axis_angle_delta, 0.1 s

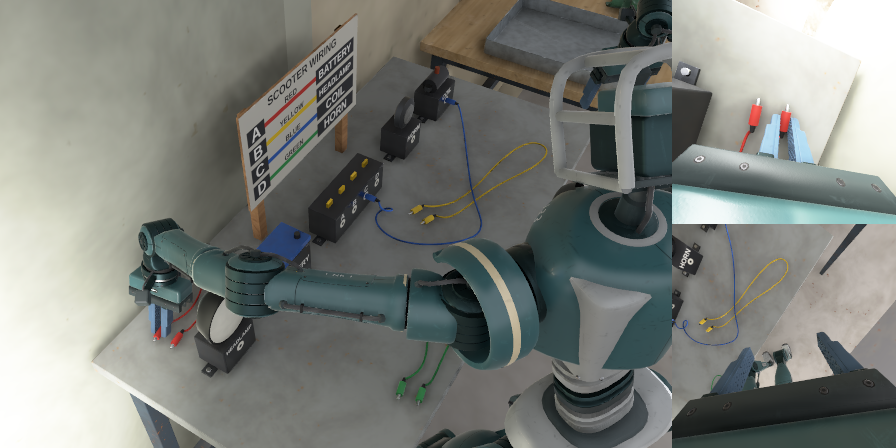R 372 -308 319, 21 -4 -98, -19 -98 0, 88. L 457 617 15, -20 24 -95, 75 66 1, 13. Base. Camera -382 638 1133, 61 -29 -73, -43 -90 0

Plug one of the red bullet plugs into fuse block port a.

left position: 0.0 0.0 0.0; gripper: 0.1
base: 0.0 0.0 0.0
